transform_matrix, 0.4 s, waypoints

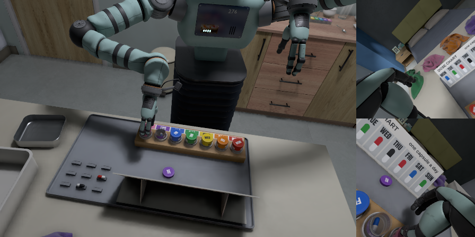R 462 -245 99, -1 0 -100, 96 -28 -1, 33, tips 13 17 105, 18 62 105, 3 62 105. L 473 106 391, 0 0 -100, -100 0 0, 81, tips 13 10 103, 18 -89 104, 3 -90 105. Base. Camera 1042 -196 721, -71 5 -70, 0 100 7
right matrix: 0.278 0.961 -0.005 0.462 0.961 -0.278 0.002 -0.245 0.000 -0.006 -1.000 0.099; gripper: 0.033; thumb: 0.013 0.017 0.105; index: 0.018 0.062 0.105; middle: 0.003 0.062 0.105
left matrix: 0.001 -1.000 -0.001 0.473 -1.000 -0.001 0.001 0.106 -0.001 0.001 -1.000 0.391; gripper: 0.081; thumb: 0.013 0.010 0.103; index: 0.018 -0.089 0.104; middle: 0.003 -0.090 0.105
base: 0.000 0.000 0.000

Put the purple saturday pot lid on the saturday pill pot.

right matrix: 0.689 0.725 -0.005 0.531 0.725 -0.689 -0.002 -0.204 -0.005 -0.003 -1.000 0.083; gripper: 0.046; thumb: 0.013 0.010 0.105; index: 0.017 0.069 0.105; middle: 0.003 0.068 0.105
left matrix: 0.001 -1.000 -0.002 0.474 -1.000 -0.001 0.000 0.107 0.000 0.002 -1.000 0.391
